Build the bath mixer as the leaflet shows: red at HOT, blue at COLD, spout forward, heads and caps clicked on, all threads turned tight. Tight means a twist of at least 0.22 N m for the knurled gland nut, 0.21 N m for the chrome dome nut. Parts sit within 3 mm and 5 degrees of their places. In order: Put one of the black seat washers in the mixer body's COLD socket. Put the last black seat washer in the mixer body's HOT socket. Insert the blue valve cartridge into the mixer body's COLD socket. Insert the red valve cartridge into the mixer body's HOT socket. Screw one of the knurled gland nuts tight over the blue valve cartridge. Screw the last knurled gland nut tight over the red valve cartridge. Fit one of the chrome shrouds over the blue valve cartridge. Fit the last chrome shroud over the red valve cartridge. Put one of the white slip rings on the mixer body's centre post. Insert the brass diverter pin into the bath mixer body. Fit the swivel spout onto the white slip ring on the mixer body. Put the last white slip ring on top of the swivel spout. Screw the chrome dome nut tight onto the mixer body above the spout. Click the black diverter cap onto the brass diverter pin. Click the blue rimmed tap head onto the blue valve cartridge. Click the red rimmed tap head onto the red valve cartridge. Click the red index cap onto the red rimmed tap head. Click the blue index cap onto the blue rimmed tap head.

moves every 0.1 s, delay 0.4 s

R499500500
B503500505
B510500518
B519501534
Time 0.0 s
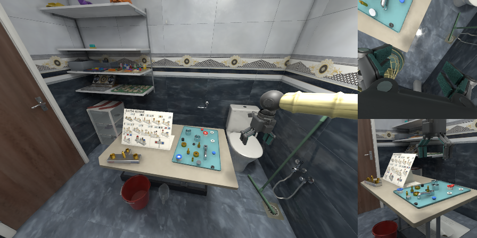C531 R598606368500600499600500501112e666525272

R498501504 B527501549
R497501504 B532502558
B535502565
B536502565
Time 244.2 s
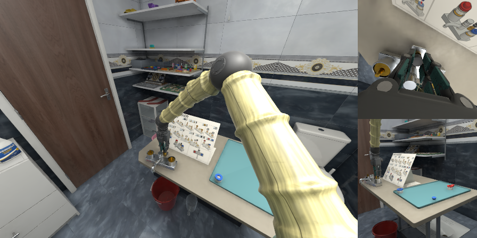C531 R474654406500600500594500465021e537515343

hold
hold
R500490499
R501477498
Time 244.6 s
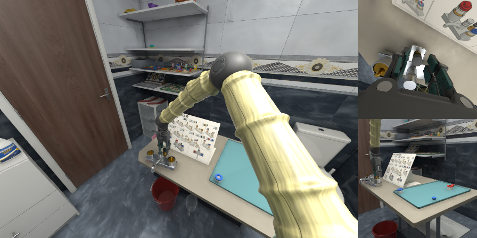C531 R474654406500600500594500465058e537515343

R515470491
R533472482e530470484
R546480476e538471483
R552491472e538474483
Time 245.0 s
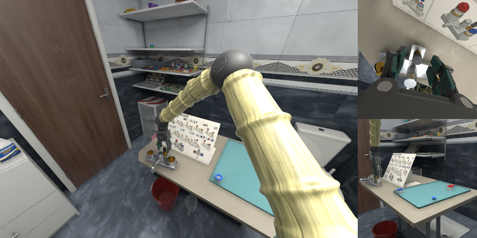C531 R474651405500600500594500465061e537514342

R553499470e536478483
R553502470e535481484
R554503470e534484484
R554504471e533485483
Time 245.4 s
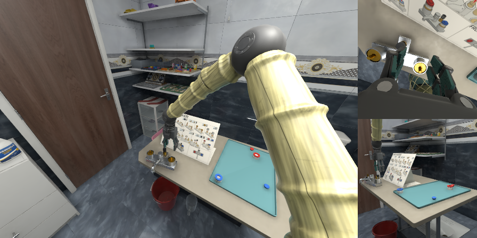C531 R492641396500600501594501465061e552500333

R553505470e531487483
R553505471e531488482
R553505471e530490482
R553506471e530491483
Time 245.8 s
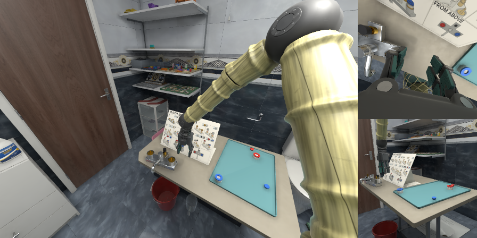C531 R512642384499600501594501465061e563494328

R552508471e528493484
R552512471e525496486
R544515476e518500492
R534518481e510503500
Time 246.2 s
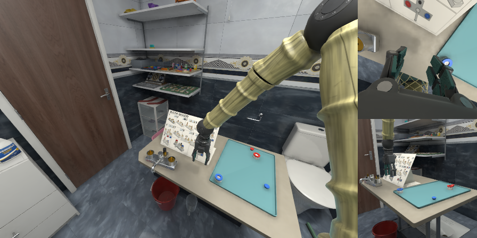C531 R535644372499600500594501465061e578488320

R521518489e501505505
R509514495e495506508
R503509499e494504507
R501506500500501499500e495503506
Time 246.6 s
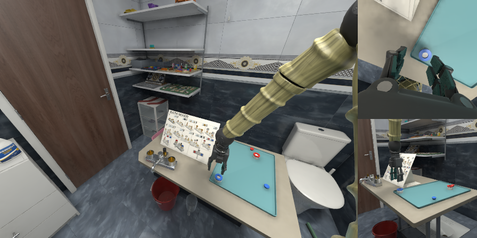C531 R555650360499600500594501465061e589486314

R500503500e496502503
Re498500501
hold
hold
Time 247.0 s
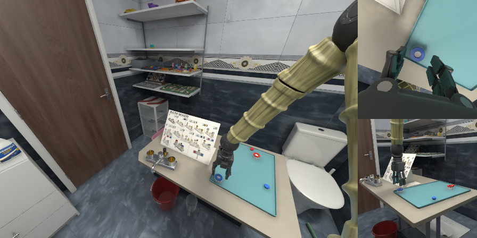C531 R560656358499600500594501465061e590488316

R499510500
R499519501
R499523501
R499520500
R500515499
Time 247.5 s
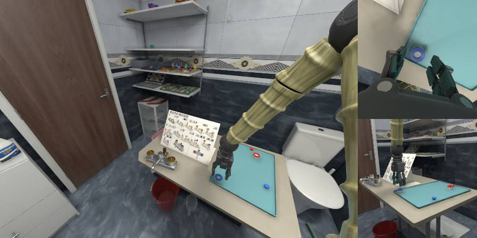C531 R560656358500600500593500464061e589489317

R500509500
R500504500
hold
hold
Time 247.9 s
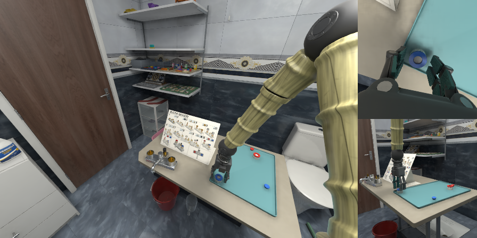C531 R560665358500600500593500464061e583494324

hold
R500500500500499500472
hold
hold
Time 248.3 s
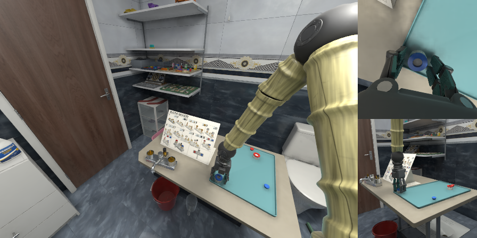C531 R560668358500600500593500464061e581496326

hold
R499498500e503499498
R500485500e510491488
R500470500e518482477
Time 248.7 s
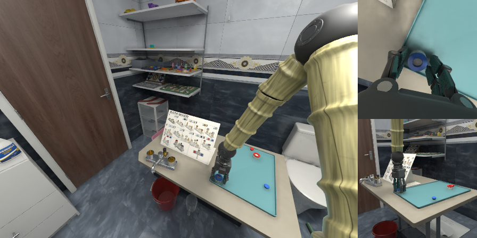C531 R560668358500600500594500465047e581496326

R495455501e524475466
R487447504e522474463
R471454510e506481475
R455466516e488490493
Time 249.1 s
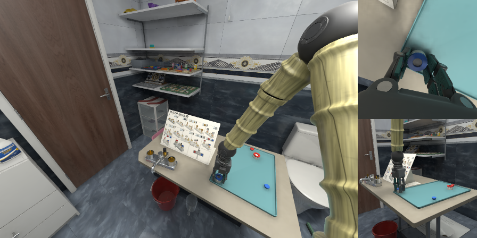C531 R560665358500600500594500465042e583494324

R445478520e475497506
R441485522e469501513
R440491521e466505517
R440494521e465508517
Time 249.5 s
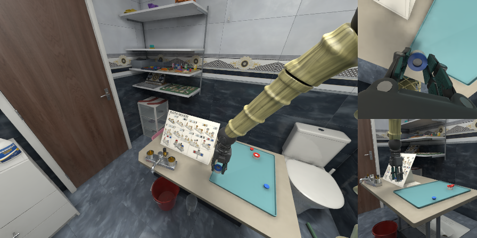C531 R551643362500600500594500465042e587483311

R440495522e464509517
R440495521e464511517
R440498521e463513518
R442503521e462516518
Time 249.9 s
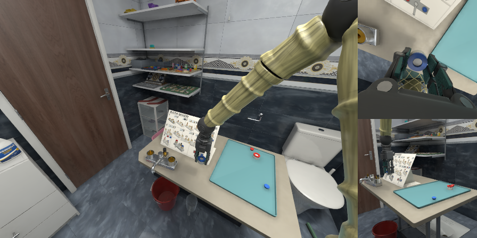C531 R530638369501600500594499465042e576483315

R451510518e466518518
R463517513
R481518507
R494515502
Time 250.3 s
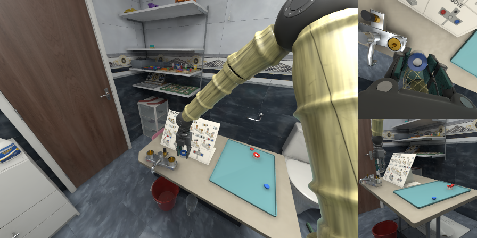C531 R504636379501600500594499465042e560488323

R501510500
R501506500
hold
hold
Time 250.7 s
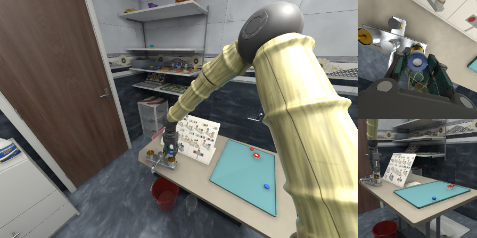C531 R488642384501600500594499465042e547495329

hold
hold
hold
hold
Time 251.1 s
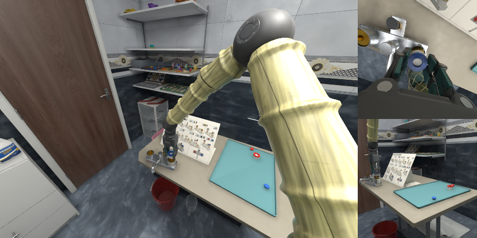C531 R488645384500600500594500465042e546497331

hold
hold
hold
R501500500
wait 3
R500501499
